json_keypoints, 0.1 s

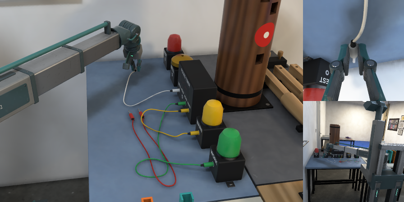R 641 703 76, 16 39 -91, -92 39 0, 13. Base. Camera 470 -678 792, 15 83 -54, 99 -17 1
{"arm": {"points": [622.0, 656.4, 184.9, 656.5, 696.8, 76.1, 626.4, 709.6, 76.2]}, "base": [0.0, 0.0, 0.000]}

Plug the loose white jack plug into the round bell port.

{"arm": {"points": [623.8, 657.2, 188.8, 661.1, 693.5, 80.2, 644.5, 704.7, 80.1]}}
